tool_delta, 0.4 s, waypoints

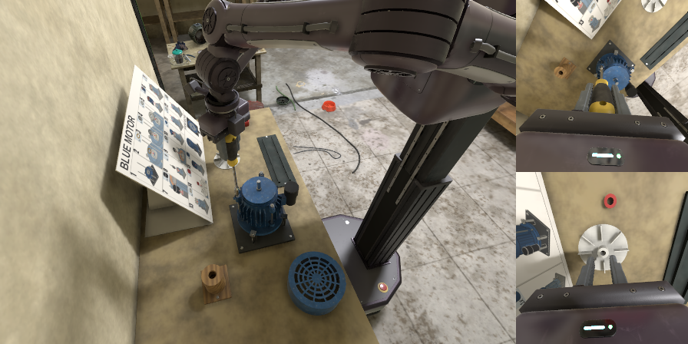R -159 756 796, -1 100 -1, 97 1 23, 26. L -83 455 474, 0 100 1, 65 -1 76, 32. Base. Camera 821, -2 75 66, 100 3 0

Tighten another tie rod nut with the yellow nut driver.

R500500501499500501500 L499498501501500394468 B501500500
